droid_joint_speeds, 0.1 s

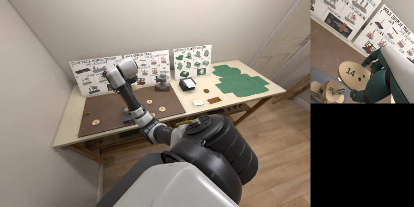R joints 32 4 110 -15 -108 20, 506 -299 259, 0 0 -100, 86 -51 0, 36, tips 15 12 125, 15 82 125, 6 45 63, -10 42 56, -22 41 51. Torso joints 446. Base. Head -45 50. Camera 47 -58 694, 45 -45 -77, -71 -71 0

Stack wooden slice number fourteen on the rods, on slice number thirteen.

[-0.13, -0.31, 0.18, -0.33, -0.01, -0.14, 0.78, 0.000, 0.000, 0.000, 0.000, 0.000, 0.000, 0.000, 0.000, 0.000, 0.000, 0.000, 0.000, 0.000, 0.000, 0.000, 0.000, 0.000, 0.000, 0.00, 0.00, 0.00]
